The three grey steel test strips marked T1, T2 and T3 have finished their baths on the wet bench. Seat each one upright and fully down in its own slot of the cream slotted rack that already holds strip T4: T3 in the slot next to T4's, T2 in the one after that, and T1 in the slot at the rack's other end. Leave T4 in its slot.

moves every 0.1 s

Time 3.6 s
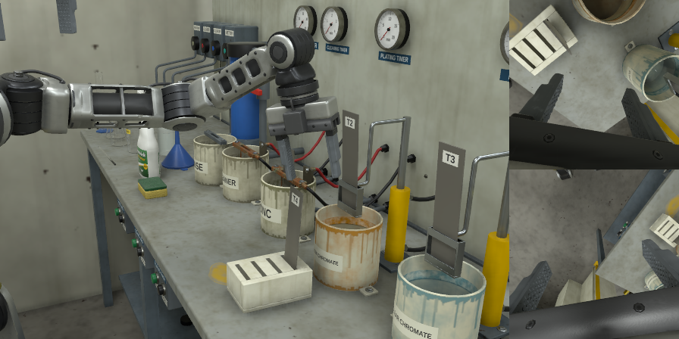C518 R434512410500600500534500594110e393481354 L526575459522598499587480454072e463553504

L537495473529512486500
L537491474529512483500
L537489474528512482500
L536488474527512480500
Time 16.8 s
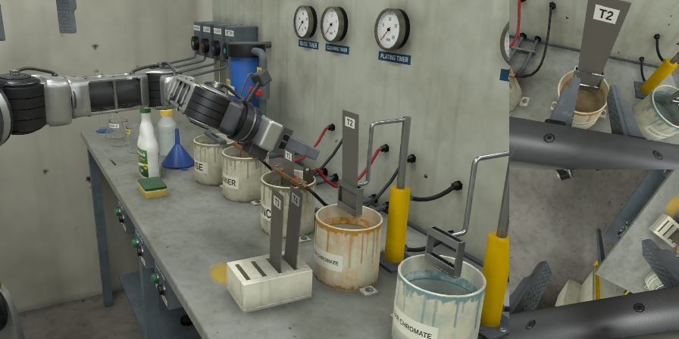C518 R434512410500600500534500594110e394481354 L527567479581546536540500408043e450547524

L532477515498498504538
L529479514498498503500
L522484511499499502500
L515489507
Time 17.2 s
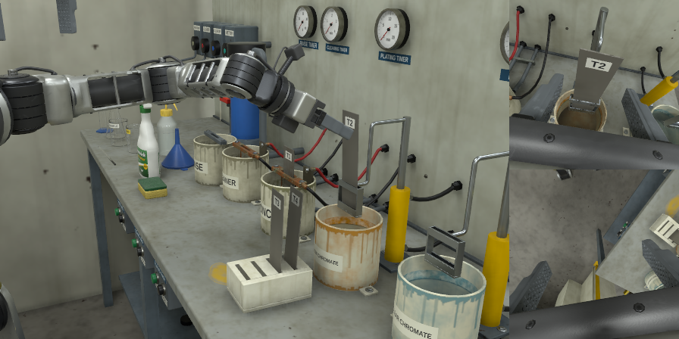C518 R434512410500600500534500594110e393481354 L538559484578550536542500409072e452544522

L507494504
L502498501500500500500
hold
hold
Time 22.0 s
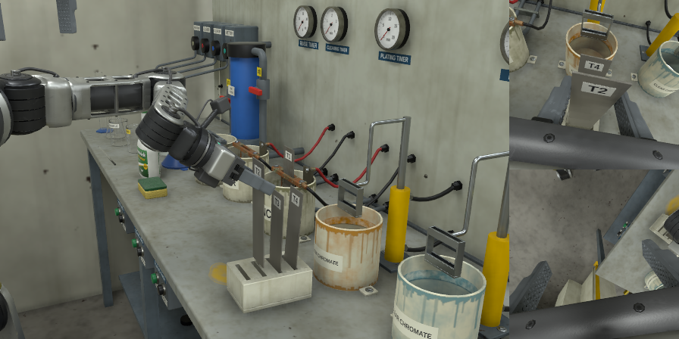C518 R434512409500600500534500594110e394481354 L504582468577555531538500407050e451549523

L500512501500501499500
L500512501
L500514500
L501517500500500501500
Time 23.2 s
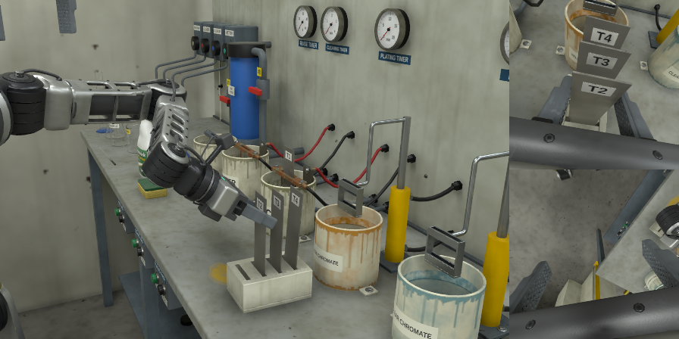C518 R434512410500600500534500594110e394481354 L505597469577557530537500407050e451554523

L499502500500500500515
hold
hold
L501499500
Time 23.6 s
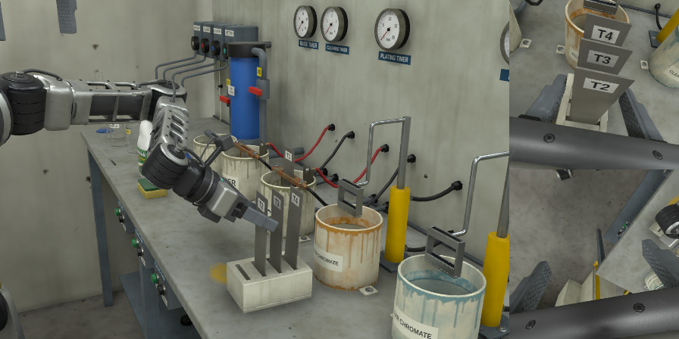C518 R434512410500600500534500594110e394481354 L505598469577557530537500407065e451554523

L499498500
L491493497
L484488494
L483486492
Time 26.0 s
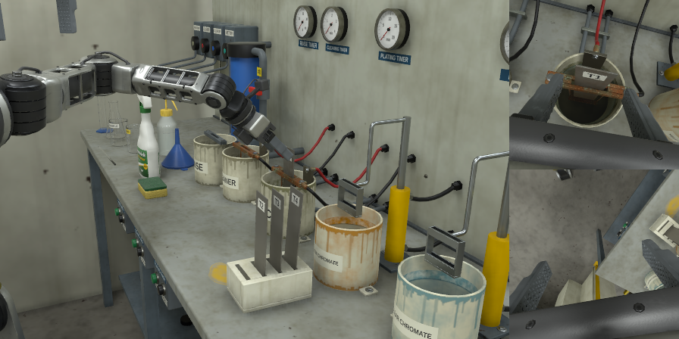C518 R434512410500600500534500594110e393481354 L515588542564571530542500409072e411543546

hold
hold
hold
L508508503
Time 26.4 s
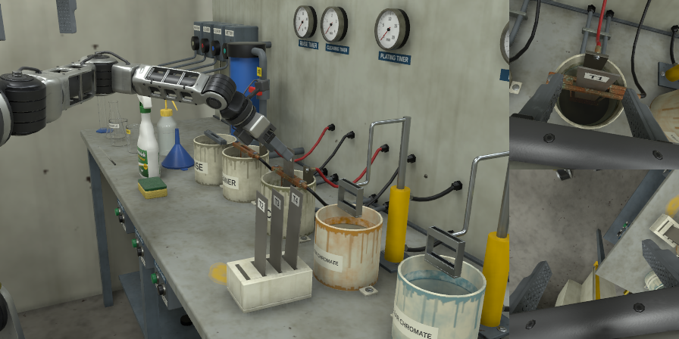C518 R434512410500600500534500594110e393481354 L515589543564571530542500409072e411543546

L514515506
L516518506500500501500
L513515506
L508508503
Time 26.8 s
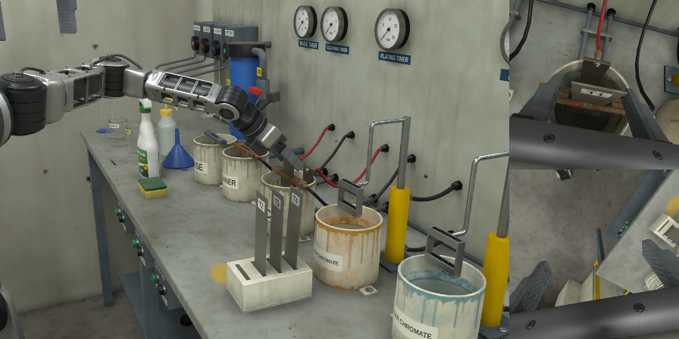C518 R434512410500600500534500594110e393481354 L521596546563572530543500410072e417544544

L502503501
hold
L500500500500500500460
L500499500500500500460
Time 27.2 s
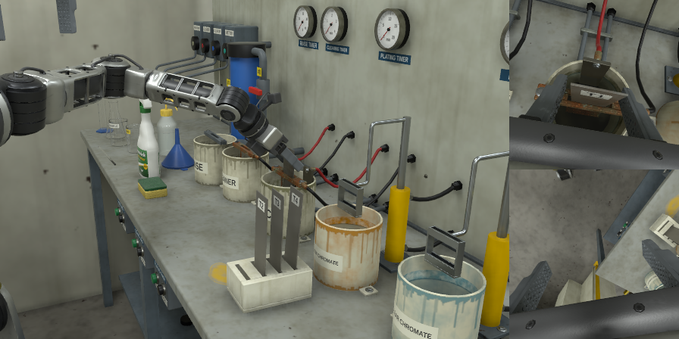C518 R434512410500600500534500594110e394481354 L522596546563572530542500409051e417544544

L500499500500500500460
L500499500500500500490
L500499500500500500490
L500500500500500499490
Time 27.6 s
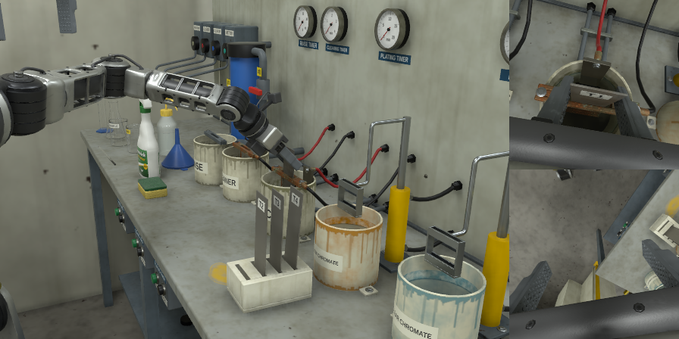C518 R434512410500600500534500594110e394481354 L522596546563572530542500409050e417544544

hold
L499500500500500500500
hold
hold
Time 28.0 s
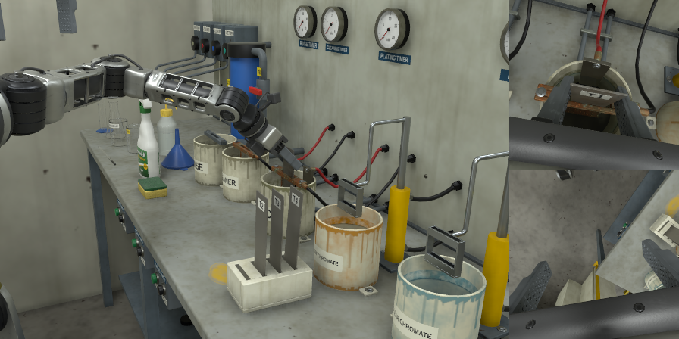C518 R434512410500600500534500594110e394481354 L522596546564571530542500409050e417544544

L500500500
hold
hold
L500488500
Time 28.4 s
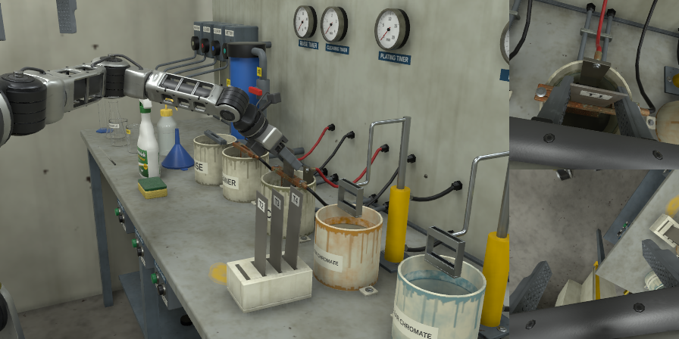C518 R434512410500600500534500594110e394481354 L522596546563572530542500409050e417544544

L500474500
L500462500
L500456500
L500454500
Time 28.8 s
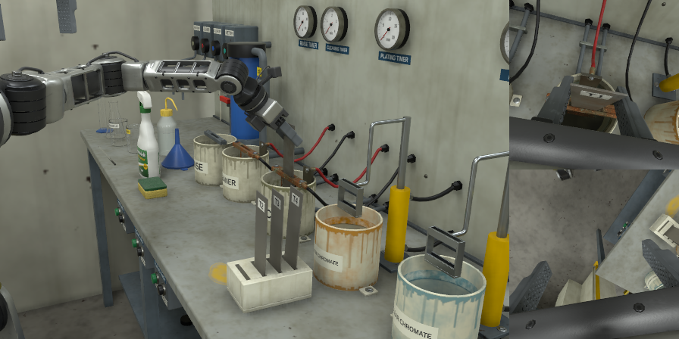C518 R434512410500600500534500594110e393481354 L522579546563572529542500409050e416544545

L501455500
L501456500
L500459498
L495464491500500501500
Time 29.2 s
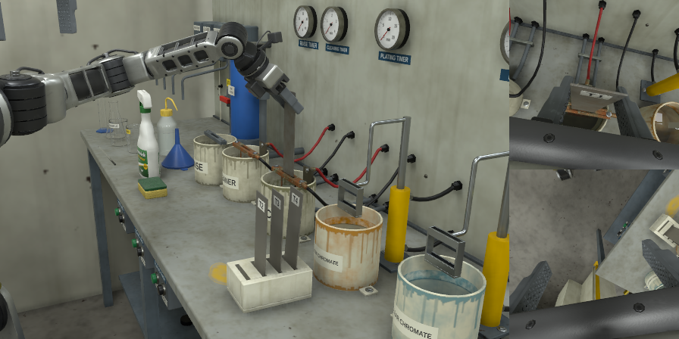C518 R434512410500600500534500594110e393481354 L521561545563572529542500409050e419544544

L489470481500501501500
L481478469499501501500
L475485458499501502500
L473493453499501502500
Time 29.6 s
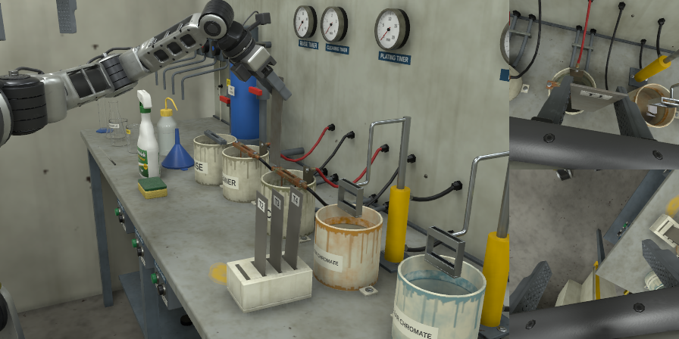C518 R434512410500600500534500594110e394481354 L514552533562574528541500409050e420543543

L474500451499501501500
L475506451
L477511450500501500500
L479514449500502500500
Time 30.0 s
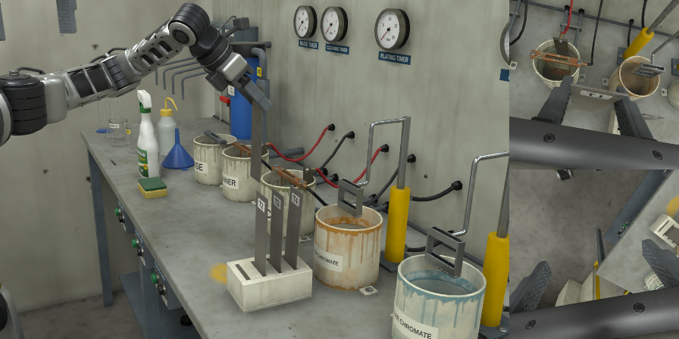C518 R434512410500600500534500594110e394481354 L503554512562574527540500408050e422543543

L481517449
L485520449500501500500e526500487
Re500498499 L488522449e531498484
L491523450500500499500e535499479
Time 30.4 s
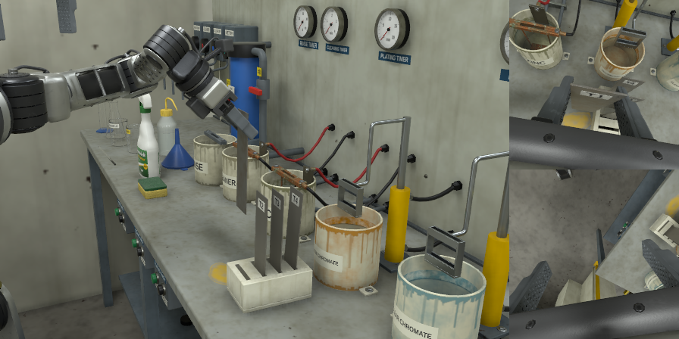C518 R434512410500600500534500594110e394480354 L496563487563573526539500408050e433543538

L494525451500500498500
L498527455501501499500
L501527460501501499500
L503524471
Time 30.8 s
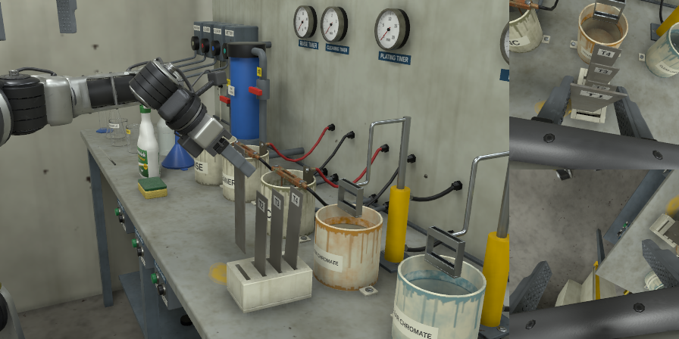C518 R434512410500600500534500594110e393481354 L495575468565571527538500408050e449545526

L503519483500500499500
L502511493
hold
hold
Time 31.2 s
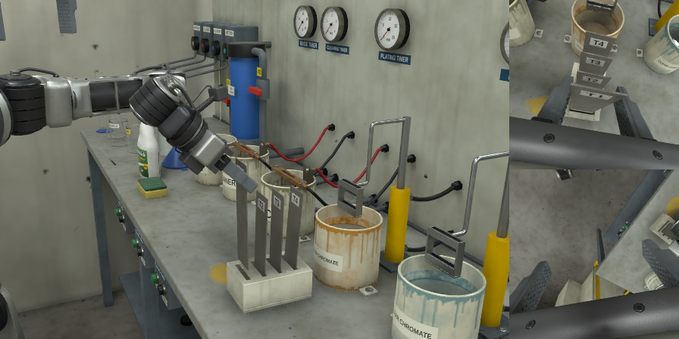C518 R434512410500600500534500594110e393481354 L496579465565571527538500408050e452547522

hold
hold
hold
L500499501
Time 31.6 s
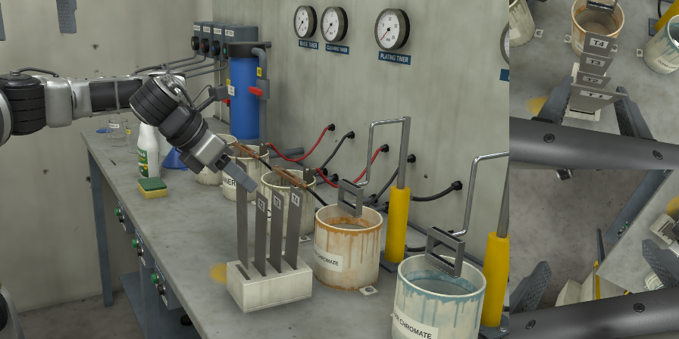C518 R434512410500600500534500594110e393481354 L496579465565571527538500408050e452547522

hold
hold
hold
L500504499
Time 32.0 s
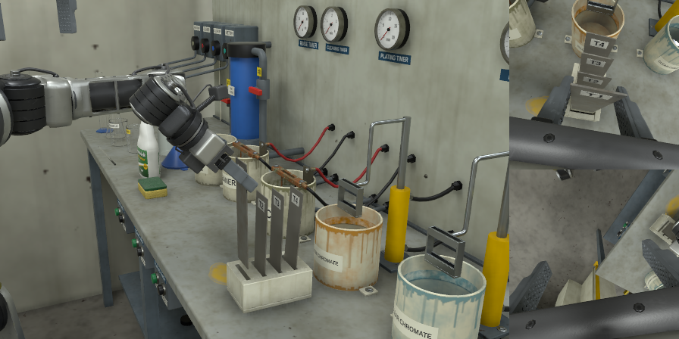C518 R434512410500600500534500594110e393481354 L496579465565571527538500408050e452547522

L500509499499500501500
L500512499
L500513500
L500515500
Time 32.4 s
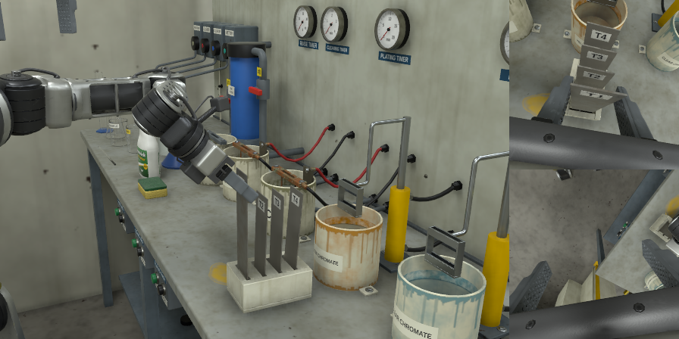C518 R434512410500600500534500594110e393481354 L496584465564572526538500408050e452549522

L500517500
L501518501500500501500
L502519501
L501519501499500501500
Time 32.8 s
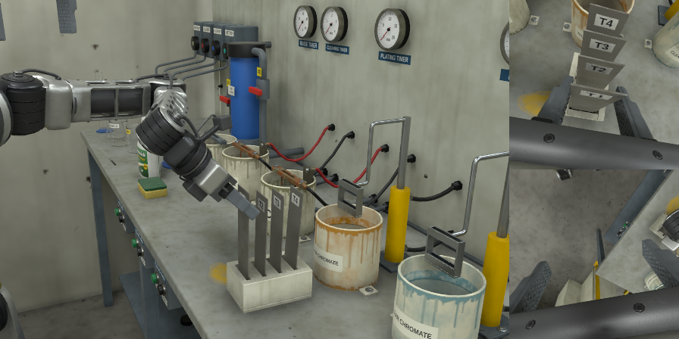C518 R434512410500600500534500594110e393481354 L497593466564572526538500408050e451552523

L501516500499500501500
L501508500500500501500
L500502499
hold
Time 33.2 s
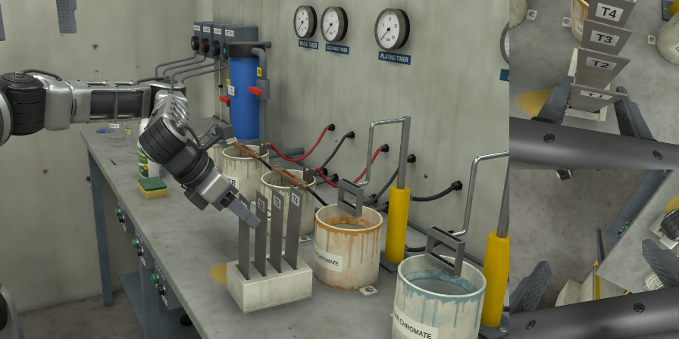C518 R434512409500600500534500594110e393481354 L497596465563573526538500408050e451553523

hold
hold
hold
hold
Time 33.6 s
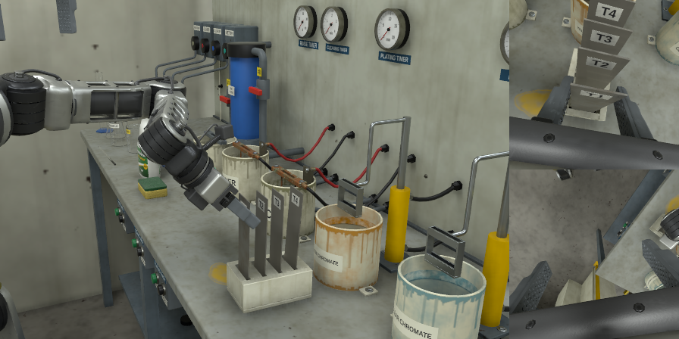C518 R434512410500600500534500594110e393481354 L497596465563573526538500408050e451553522

L500501500500500500514
hold
hold
hold
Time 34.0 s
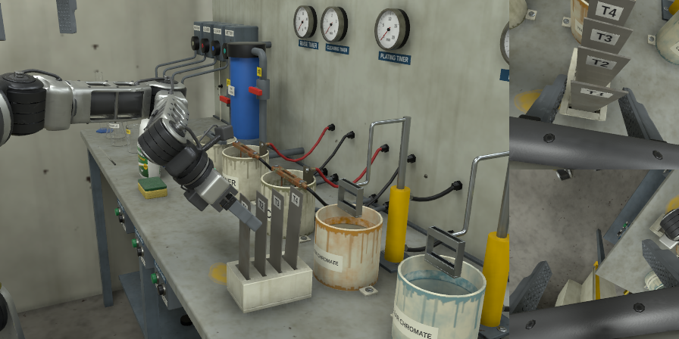C518 R434512410500600500534500594110e393481354 L497596465563573526538500408064e451553522

L496496499
L490488497
L485482494
L483479492
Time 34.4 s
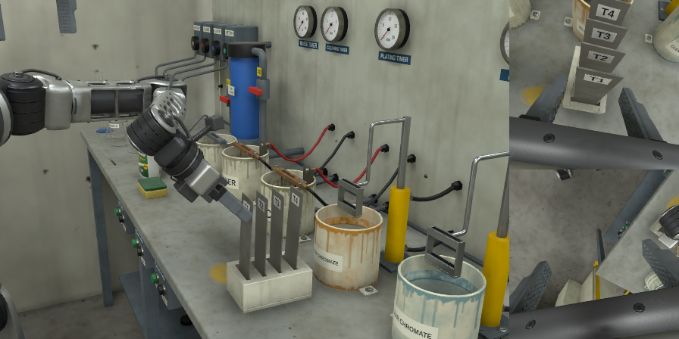C518 R434512410500600500534500594110e393481354 L492591464563573526538500407064e452552522

L484478493500500501505e506491495
L487478495e505490496
L489478496500500500507e505488494
L489477496e506484494
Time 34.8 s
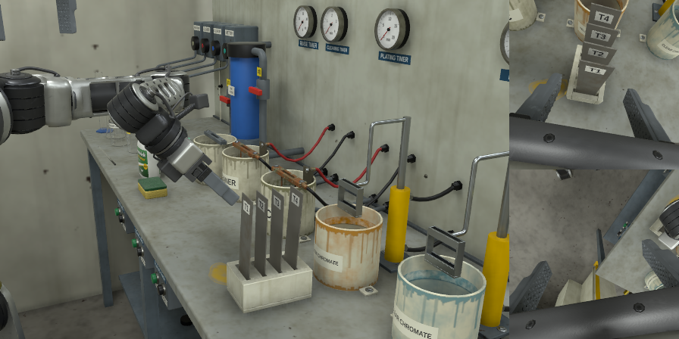C518 R434512410500600500534500594110e394480354 L486581461563573526538500407076e454548519

L490477496500500500504e504484494
L492479496e503481495
L494485498e501483496
hold
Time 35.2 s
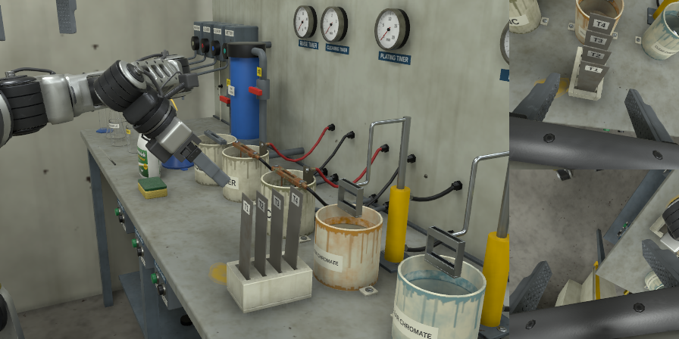C518 R434512409500600500534500594110e393481354 L483573460563573526538500407080e456540517

hold
hold
hold
L500500499
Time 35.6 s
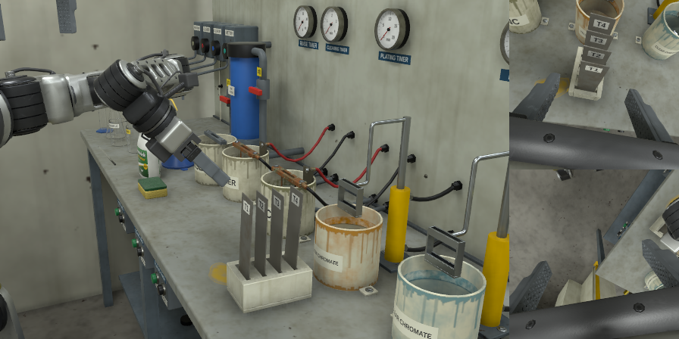C518 R434512410500600500534500594110e393481355 L483573460563573526538500407080e456540517

hold
L500501499
hold
hold
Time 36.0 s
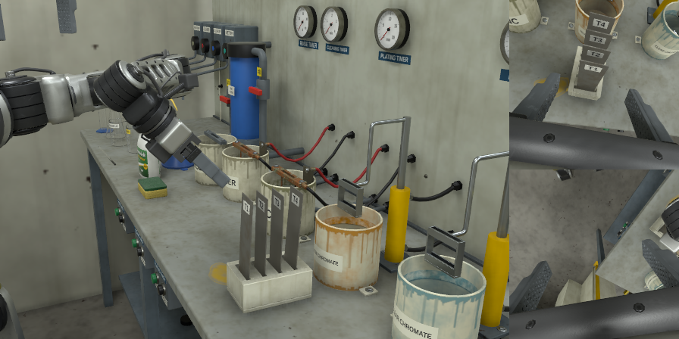C518 R434512410500600500534500594110e393481355 L483573460563573526538500407080e456540517

hold
hold
hold
hold
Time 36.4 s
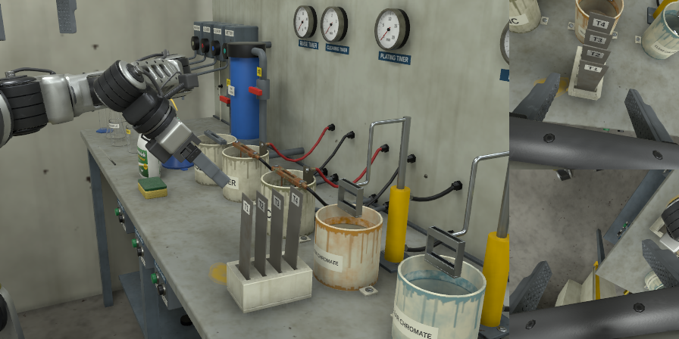C518 R434512410500600500534500594110e393481355 L483573460563573526538500407080e456540517

hold
hold
hold
hold
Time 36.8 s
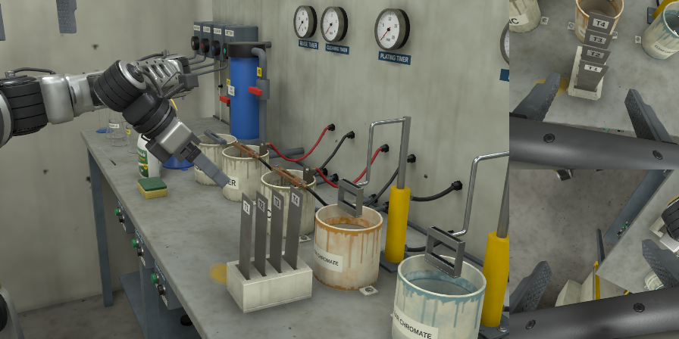C518 R434512410500600500534500594110e393481355 L483573460563573526538500407080e456540517

hold
hold
hold
hold
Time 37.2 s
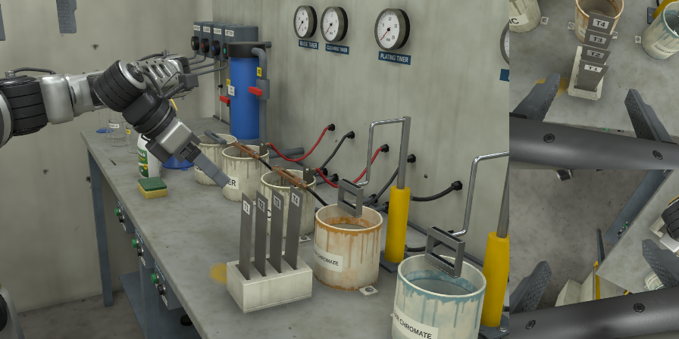C518 R434512410500600500534500594110e393481355 L483573460563573526538500407080e456540517

done
